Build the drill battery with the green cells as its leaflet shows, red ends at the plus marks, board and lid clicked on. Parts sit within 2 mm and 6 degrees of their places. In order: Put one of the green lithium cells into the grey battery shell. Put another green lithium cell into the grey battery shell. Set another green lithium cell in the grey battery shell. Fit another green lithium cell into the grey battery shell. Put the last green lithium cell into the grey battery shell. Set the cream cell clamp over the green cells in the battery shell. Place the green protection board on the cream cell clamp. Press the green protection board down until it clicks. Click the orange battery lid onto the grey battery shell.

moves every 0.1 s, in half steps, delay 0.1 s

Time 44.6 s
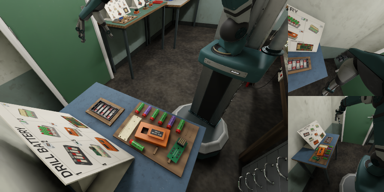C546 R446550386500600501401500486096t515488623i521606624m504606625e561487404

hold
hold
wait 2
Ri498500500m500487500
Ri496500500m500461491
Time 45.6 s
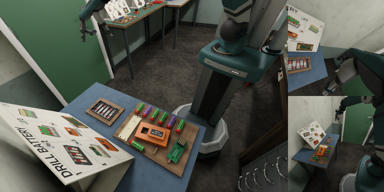C546 R446550386500600501401500486071t515488623i516604624m506545582e561487404

hold
hold
R511516490504494502500t500509501i499491501
R525534479507486503500t500511501i499489501
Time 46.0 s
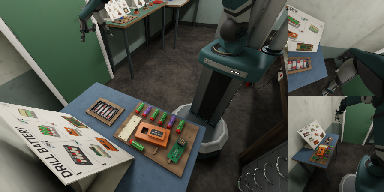C546 R446552385500600501401500485069t515490624i515603625m506543575e561486404

R545558461513474506500t500514501i500487501
R561580445516466508500t500509501i500491501m500500499
R566592438517462510500t500504500i500496500m500500499
R569594437517460510500t500510500i500490500
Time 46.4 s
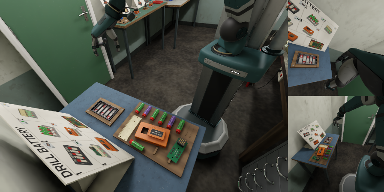C546 R458568375492599511408497461048t515503625i515589626m506544574e567484402

R570594436517460510500t500519499i501482499m500500497
R570592436517458510500t500499500i500502500m500500501
R569592437517458510500
R569594437516460512500m500500502
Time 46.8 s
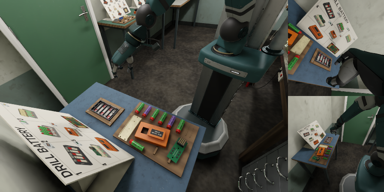C546 R472588362479596521425497434041t515508625i515586626m506543574e568484398

R568590439515460511500
R564580444515464511500
R548560458509472509500
R530536474504484506500
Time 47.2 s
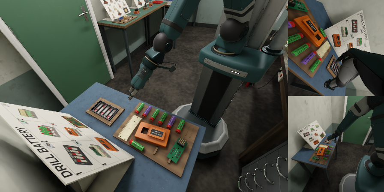C546 R484605352465591523445500417048t515504625i515590626m506543574e564487391

R514516484501492503500
hold
hold
R500500500
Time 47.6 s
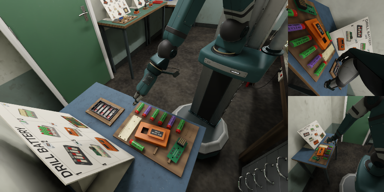C546 R486607350463590522448500415048t515504625i515590626m506543574e564488390

R500502500
R495516496
R493530492499500497500
R490542489499502497500
R492548489499502497500
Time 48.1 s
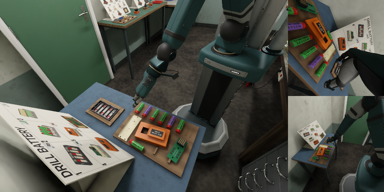C546 R485612349464591522447500415048t515504625i515590626m506543574e559491387

R494542493
R499530497
R500520500
R500516500
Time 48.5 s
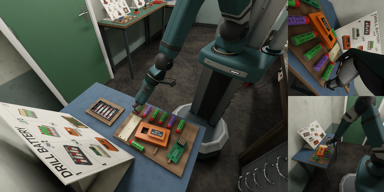C546 R484620347465591522447500415048t515504625i515590626m506543574e554495384

R500510500
R500504500
hold
Rt500504500i500496500
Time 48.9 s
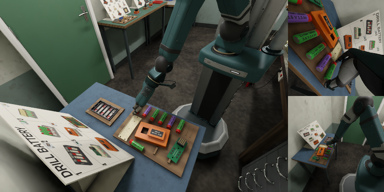C546 R484622348465591522447500415048t515504625i515590626m506543574e553496383

R500502500
Ri500496500
Rt500503500i500496500
Rt500499500i500496500
Ri500500499
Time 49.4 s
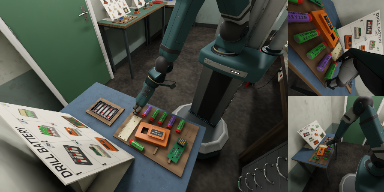C546 R484622348465591522447500415042t515507625i515585625m506543574e553496383

Rt500505500i501495500m500500499
Rt500513500i501490500m500500497
Rt500517499i501484499
Rm500500497
Rt501516498i501484498m500500497
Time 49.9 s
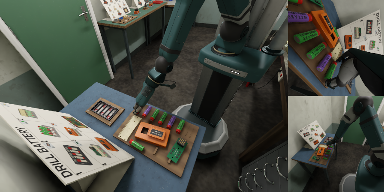C546 R484622348465591522447500415040t515508625i515583625m506544572e553496383

Rt501516499m500500497
Rm500500497
Rm500500497
hold
R500492500m500500497
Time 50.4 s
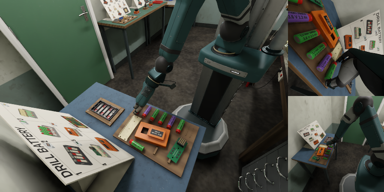C546 R484622348465591522447500415040t515508624i515582625m506544567e553496383

R500480500
R489466499m500500497
R467454500504500502500
R437456502505500503500
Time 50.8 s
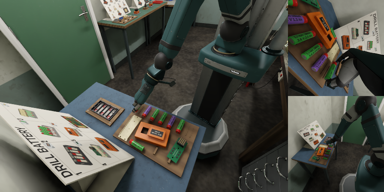C546 R480615348464591523447501415040t515508624i515582625m506544564e555494386

R412470503507500503500t502517499m500501499
R398484505510500502500
R394492510510500502500
R395500513509500504500
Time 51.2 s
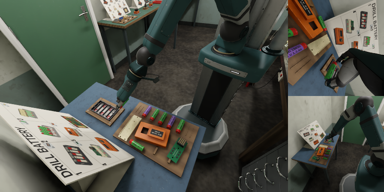C546 R459611349463588529447506415041t516508625i515582625m506545563e548499386

R393508516508500506500
R397516518509500504500
R403520519507498503500
R422516516506498505500
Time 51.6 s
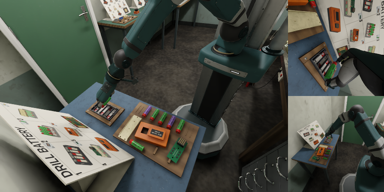C546 R437614353461586534447510416041t516508625i515582625m506545563e536511386

R448510511
R472504507501500503500
hold
hold
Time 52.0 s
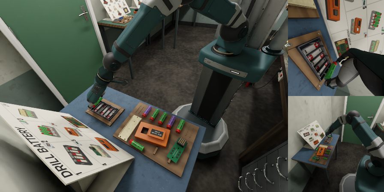C546 R429615355460584536447511416041t516508625i515582625m506545563e532516386

hold
R500512500501500498500
R498524499
R498522499t500517499
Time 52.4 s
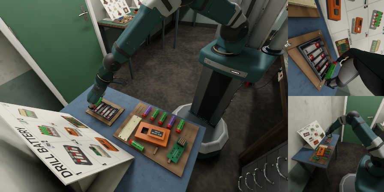C546 R429618355461585536447512416041t516508625i515582625m506545563e531518386

R498514499
R499508497
R498506495499500502500
R502506496497498512500
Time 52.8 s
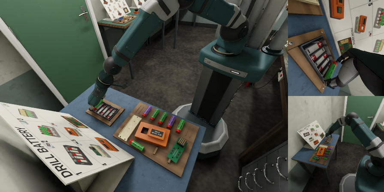C546 R429620354460585536447511416040t516508625i515582625m506545563e530520385

R504508500495498520500
R504508502493500519500
R504510502495500515500
hold
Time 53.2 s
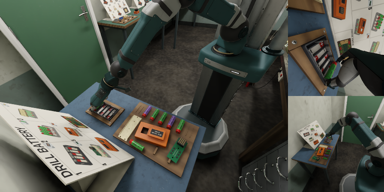C546 R429622354450580533447501415041t516508625i515582625m506545563e530519385

R502504501t500513499i501488499
Rt500504500i500496500
Rt500499500i500501500
Rt501497500i500503500
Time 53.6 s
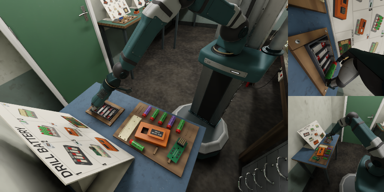C546 R429622354448579532447500415042t515507624i515584625m506545563e530519385

Rt501495500i500505500
hold
Ri500504500m500500501
Rt500501500m500499505
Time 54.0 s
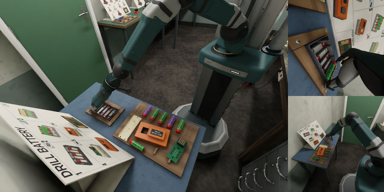C546 R429623354448579532447500415049t516502624i515588625m506545563e530519385

Rm500499506
Rt499501500m500500506
Rm500500506
Rm500500505
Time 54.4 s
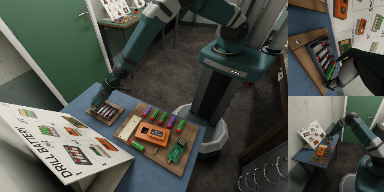C546 R429622354448579532447500415048t515503624i515590625m506544569e530519385

Rm500500504
R500498500
R500486500
R505472498
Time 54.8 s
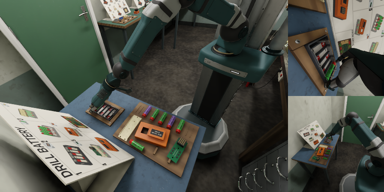C546 R429621354448579532447500415048t515503624i515590625m506544574e531518385

R530458492496500498500
R561450482494500495500
R590462473491502491500
R606478468490500489500
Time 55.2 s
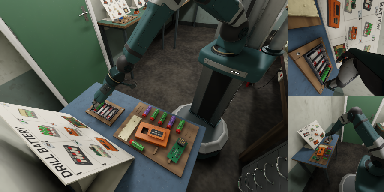C546 R441612350451582528447498415048t515503624i515590625m506544574e539507385

R614488465491500487500
R616488464489500486500
R618488465489500486500
R618490465491498487500
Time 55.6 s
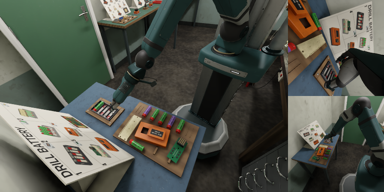C546 R467610343458588521447496415048t515503624i515590625m506544574e552496385

R617490462492496485500
R618492460492498483500
R616496459491498482500
R617502458490500480500
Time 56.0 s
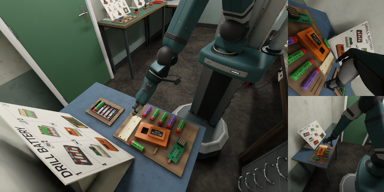C546 R492608334468594514448495414048t515503624i515590625m506544574e564489384

R616508455490500478500
R615510452490500478500
R610512454493500477500
R602510457494500480500
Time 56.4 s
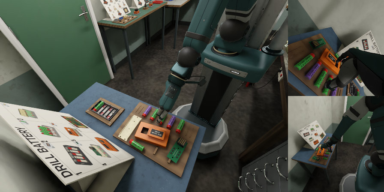C546 R516610325483598508448498415048t515503624i515590625m506544574e573486383

R577508468494500484500
R550506479496500489500
R526502488499500493500
hold
